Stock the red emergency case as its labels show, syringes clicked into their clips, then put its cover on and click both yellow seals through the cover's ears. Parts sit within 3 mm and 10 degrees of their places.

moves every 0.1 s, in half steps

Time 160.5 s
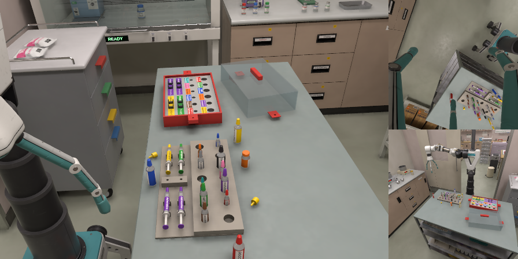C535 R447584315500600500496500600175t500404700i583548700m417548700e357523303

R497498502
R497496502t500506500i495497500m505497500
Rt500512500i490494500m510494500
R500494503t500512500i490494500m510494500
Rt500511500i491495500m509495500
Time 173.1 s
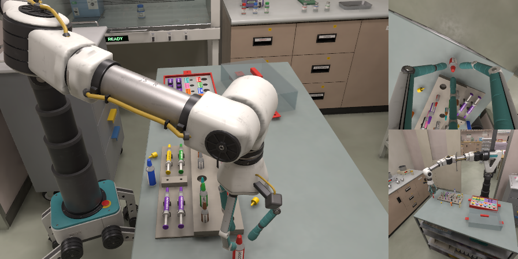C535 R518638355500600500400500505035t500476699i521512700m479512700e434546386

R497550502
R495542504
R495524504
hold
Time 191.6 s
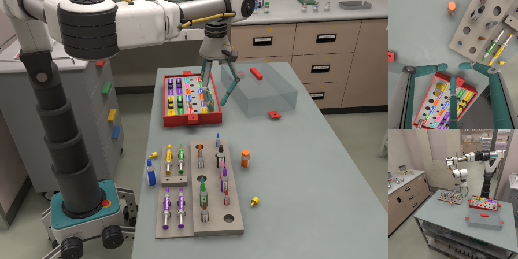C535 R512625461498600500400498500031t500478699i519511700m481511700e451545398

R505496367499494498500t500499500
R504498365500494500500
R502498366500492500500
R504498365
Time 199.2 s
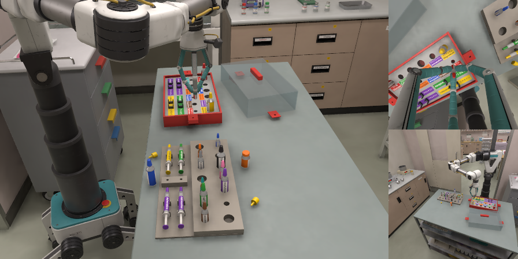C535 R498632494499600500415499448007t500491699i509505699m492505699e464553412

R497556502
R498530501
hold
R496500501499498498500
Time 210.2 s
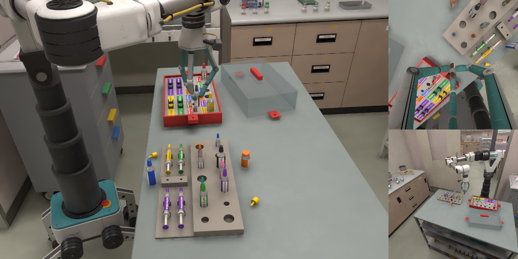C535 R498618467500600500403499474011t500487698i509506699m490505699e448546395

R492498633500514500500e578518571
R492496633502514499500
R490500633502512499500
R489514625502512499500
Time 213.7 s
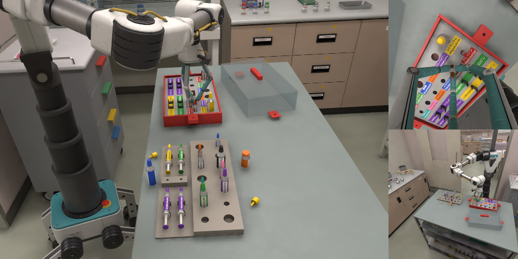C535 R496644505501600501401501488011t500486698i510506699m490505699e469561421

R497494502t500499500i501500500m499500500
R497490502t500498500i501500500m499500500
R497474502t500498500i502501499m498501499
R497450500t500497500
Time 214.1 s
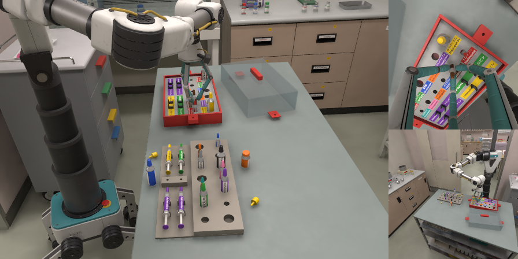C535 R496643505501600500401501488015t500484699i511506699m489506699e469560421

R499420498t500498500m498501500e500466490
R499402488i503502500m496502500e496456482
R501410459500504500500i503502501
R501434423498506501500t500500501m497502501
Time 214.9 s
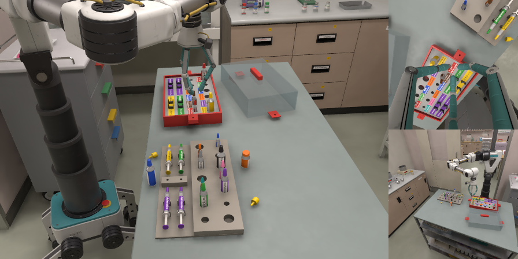C535 R497624484500600500400500493025t500481700i516509699m483509700e457550404

R507498375498510501500
R505498377498508501500
R505498377498508501500
R505498377500510500500
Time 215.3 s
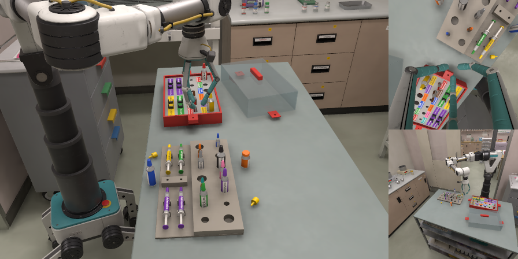C535 R499624465500600500400500498025t500481700i516509699m483509700e444547392

R505498377500510500500
R506504381500510500500
R503530404
R503556432
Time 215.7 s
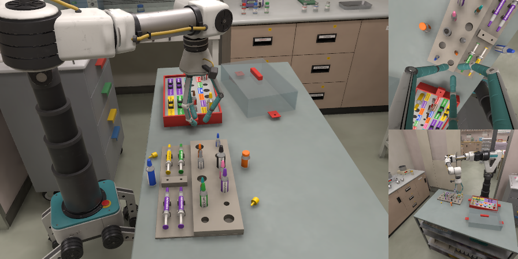C535 R500625443500600501400499504025t500481700i516509699m483509700e432543385

R500568464498502501500
R499562486
R497540500
R497518502
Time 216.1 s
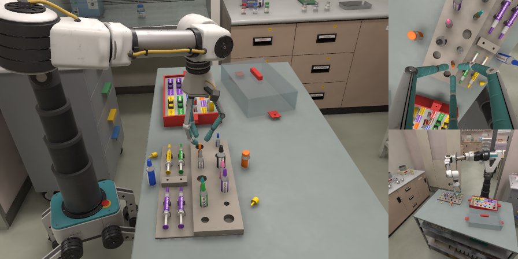C535 R500637437499600500400499505025t500481700i516509699m483509700e431544385

hold
hold
hold
R498518501500500497500m501500500
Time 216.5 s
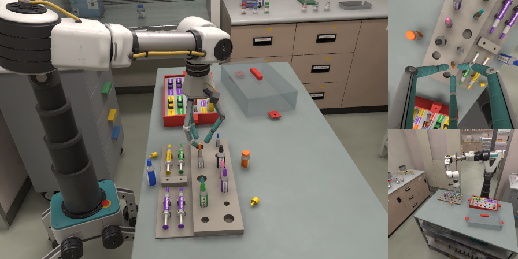C535 R500638437499600500400499505025t500481700i516509699m483509700e431544385

R498538501
R496554501500500497500
R496554501
R497536502
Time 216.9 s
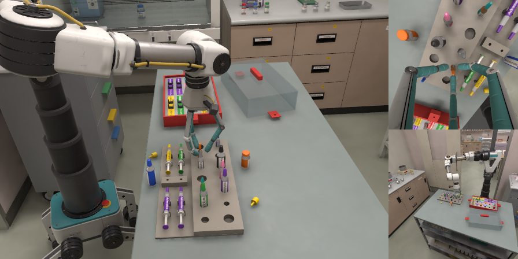C535 R500647437500600500400500505024t500481700i516509699m484509700e432546385

R497518502
hold
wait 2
Rt500503500i498499500m503498500
Rt500505500i496498500m505497500
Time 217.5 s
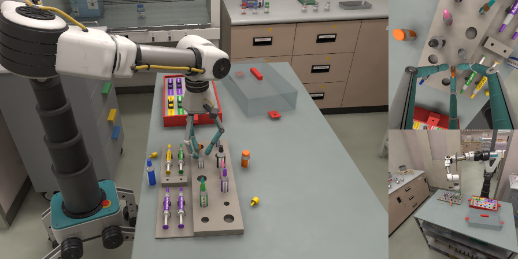C535 R500648437500600500400500505023t500482700i516509699m485509700e433546385

Rt500505500i496498500m505497500
Rt500505500i496498500m505497500
Rt500505500i496498500m505497500
Rt500505500i496498500m505497500
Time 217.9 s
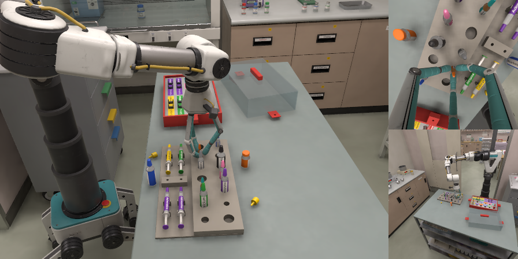C535 R500648437500600500400500505011t500489700i511506700m491505700e433546385

Rt500501500i499500500m501499500
Rt500505498i494496498m507496497
Rt500509496i488493495m513493494
Rt500513495i484490493m517490492
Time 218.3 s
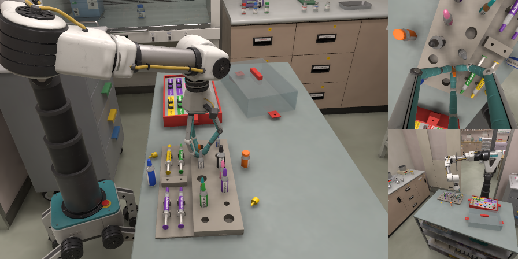C535 R500648437500600500400500505008t500490699i510506700m492505700e433546385

R498492501
R498474501t500511496m516491493
R498450501
R497416502i484491493
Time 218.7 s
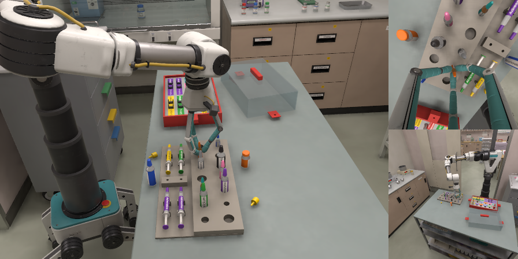C535 R500646437500600500400500505007t500491699i510506699m493504699e432545385

R497392505
R495384527
R495396555
R493430592
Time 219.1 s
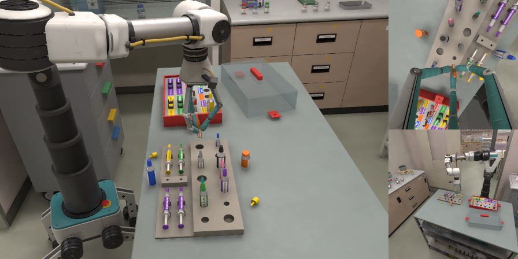C535 R500627440501600501400501505007t500491699i510506699m493504699e431543384

R491464619e566512535
R490488633498500501500
R489496638
R487498640i484490493m516493493
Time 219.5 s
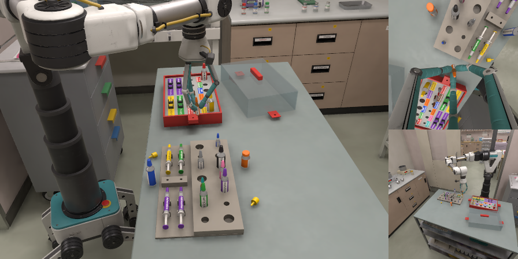C535 R499623461500600500400500505007t500491699i510506699m493504699e444546392

R487498640
R489498641
R489498641
R487498640501500502500
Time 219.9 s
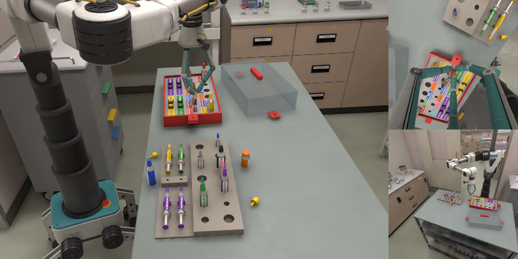C535 R498623485500600500400500505007t500491699i510506699m493504699e459550406

R489496638
R489496638e569510604
R489498638e561512604
R488502637e555510609
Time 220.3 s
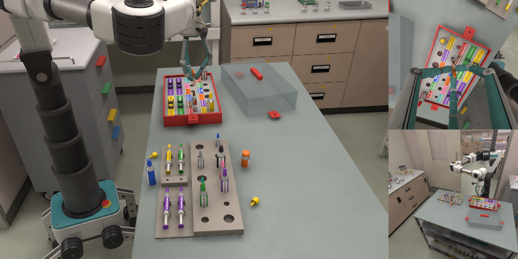C535 R497623509499600500400499505007t500491699i510506699m493504699e472553424

R487512630
R489540603
R493570569
R493584533
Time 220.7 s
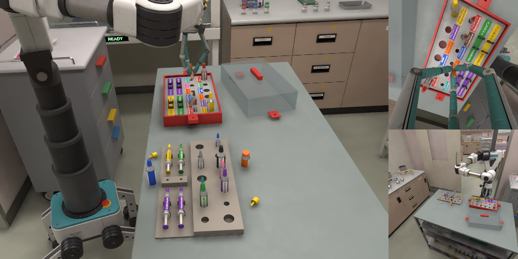C535 R495627527499600500400499505007t500491699i510506699m493504699e479557441

R496576511
R497548502
hold
hold
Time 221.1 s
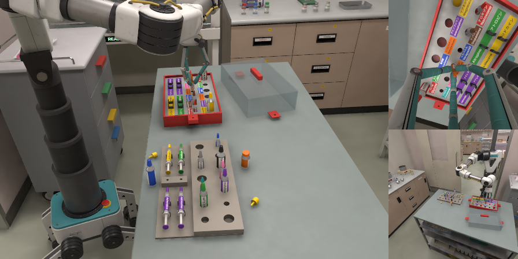C535 R495639529499600500400499505007t500491699i510506699m493504699e478562442

hold
hold
R497500502498500501500
R497502505495500504500
R498506507494500505500
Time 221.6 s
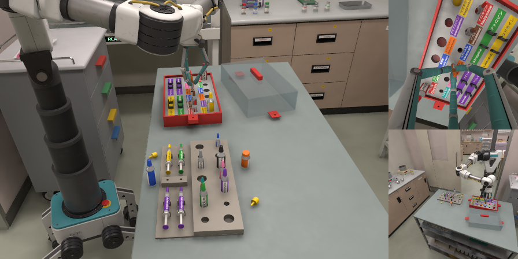C535 R495640529499600499400499505007t500491699i510506699m493504699e478562443

R499508508494500505500
R499512506
R498516504
R498524501
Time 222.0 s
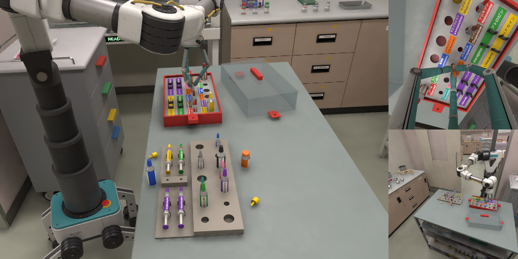C535 R495642530496600497400496505007t500491699i510506699m493504699e479563446

R497528500t500510496i483491492
R497520500
R497510502
hold
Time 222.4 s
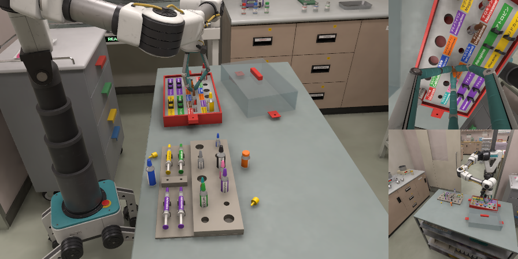C535 R495646530496600497400496505007t500491699i510506699m493504699e478564446

hold
hold
R497496500t500507498i487493495m512494495
Rt500502499i496498498m504498498
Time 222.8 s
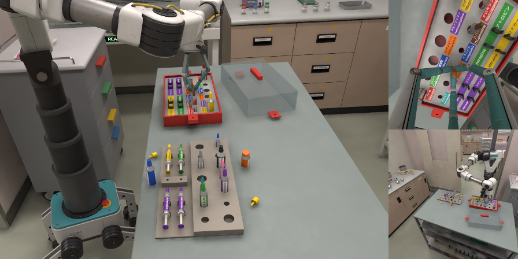C535 R495646530496600497400496505007t500491699i510506699m493504699e478565446

R497494500t500499500i501500500m499500500
R498490501t500499500i501501500m499501500
R498472501t500498500i501501500m499501500
R498448501t500498500i502501500m498501500
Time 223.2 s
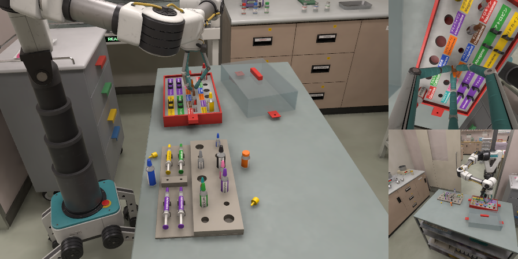C535 R495643530496600497400496505012t500488699i512507699m491506700e479564446

R497416500t500494500i505502500m494503500
R497396492i504502500m494504500
R500402462500504500500t500496500i502501500m495503500
R500426426500508500500
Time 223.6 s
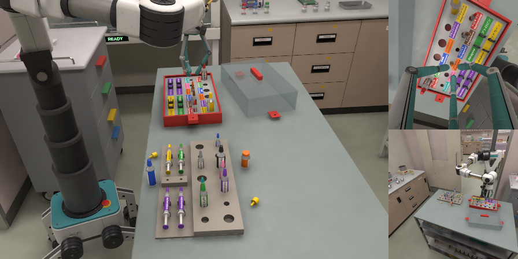C535 R495628527497600497400497506023t500483699i516509699m485509700e479557444

R503458394500512500500
R505480377500512500500t500499501
R504494369500512500500
R504496369500512500500
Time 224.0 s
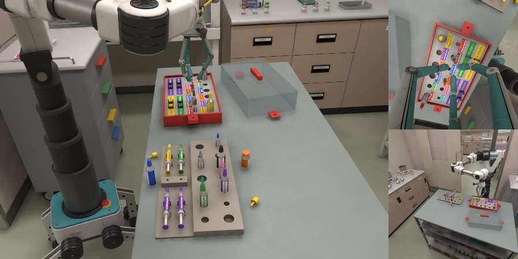C535 R497624506497600498401497513024t500482700i516509699m484510700e472554425

R504496372499514498500e434478389
R504498372499514498500
R504498372499514498500
R504498372500512500500
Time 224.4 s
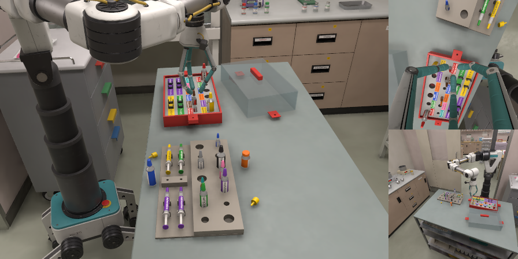C535 R498624483497600498402498521024t500482700i516509699m484510700e461551408

R503496371500512500500
R503498371500512500500
R503498371500512497500
R503498371500514497500
